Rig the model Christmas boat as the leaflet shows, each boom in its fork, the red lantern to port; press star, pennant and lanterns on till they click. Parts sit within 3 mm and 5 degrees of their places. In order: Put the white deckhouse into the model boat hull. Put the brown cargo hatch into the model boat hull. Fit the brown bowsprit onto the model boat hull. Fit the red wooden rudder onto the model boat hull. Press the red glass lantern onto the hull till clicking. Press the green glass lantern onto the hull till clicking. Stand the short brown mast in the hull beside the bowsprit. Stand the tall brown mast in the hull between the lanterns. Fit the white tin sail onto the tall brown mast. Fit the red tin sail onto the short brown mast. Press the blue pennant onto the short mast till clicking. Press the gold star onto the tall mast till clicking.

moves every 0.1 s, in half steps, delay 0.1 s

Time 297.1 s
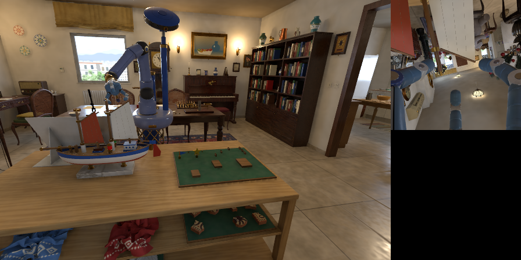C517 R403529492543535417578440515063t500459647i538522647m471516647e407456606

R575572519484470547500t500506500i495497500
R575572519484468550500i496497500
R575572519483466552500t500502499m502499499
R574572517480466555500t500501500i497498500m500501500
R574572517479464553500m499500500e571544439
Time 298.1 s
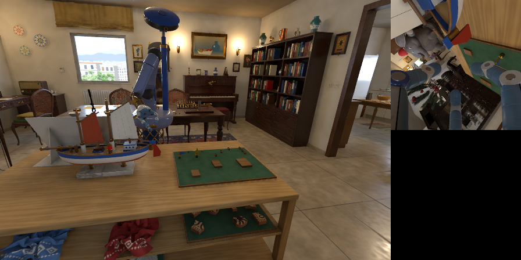C517 R446571501550555433553542574050t500467646i529516647m472516646e438470590

R576570518472452554500
R574570517471450552500
R571570517469450551500
R572572516468450549500
R571572514468452547500
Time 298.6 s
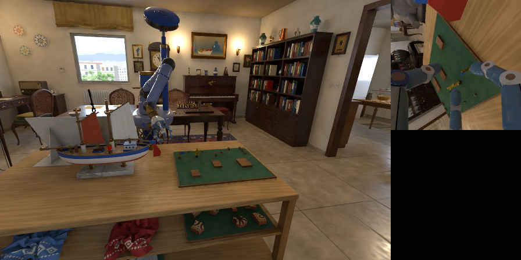C517 R464589505551561440495572569050t500467646i529516647m471516646e456483590

R562566509472460538500
R551560502479470528500e555592494
R535550495489482514500e533576483
R519538492
R508520494497500500500
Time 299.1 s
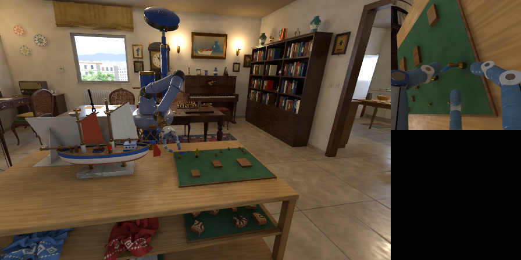C517 R479606505552564443458577548050t500467646i529516647m471516646e473505592

hold
R501500504500500500500
hold
hold
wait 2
Re483506467
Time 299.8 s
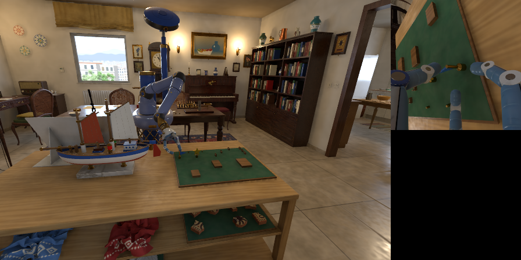C517 R479606504551564443458577548050t500467646i529516647m471516646e474505592

Re458480449
R497500503e438466437
Re431468435
R501500504e430474436
Re428480437
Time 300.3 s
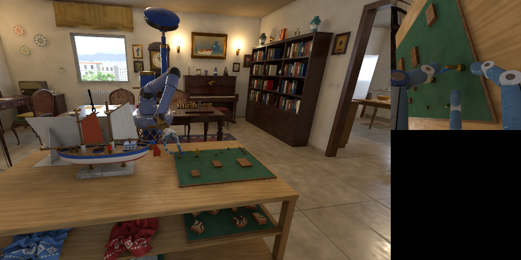C517 R479607504551564442458577548050t500467646i529516647m471516646e460494582

Re434490445
hold
hold
hold
hold
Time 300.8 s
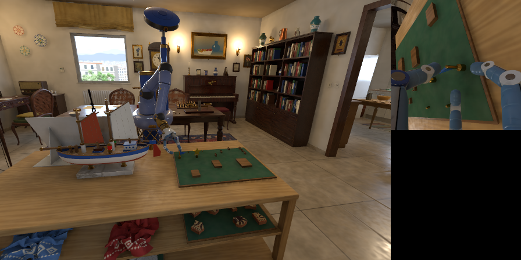C517 R479606504551564442458577548050t500467646i529516647m471516646e452491578

hold
Rt500492500i497499501m503499501
hold
Rt500492500i497498501
Rt500494500i496498500m504498500
Ri495497500m504498500
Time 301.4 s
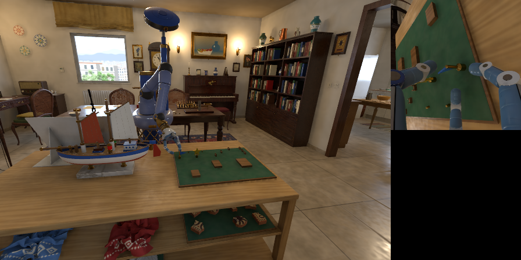C517 R479606504551564443458577548052t500458646i526515648m474515647e452491578

Ri495497499m504497500
Ri495497499m504497500
Ri496498499m505497499
hold
Ri498499500
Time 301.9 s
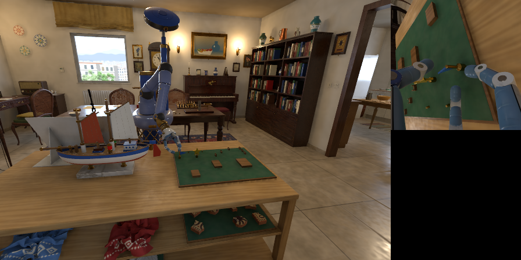C517 R479606504551564443458577548045t500455646i520512647m480512647e452491578

hold
hold
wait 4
R508512494
R516522485
R518526480
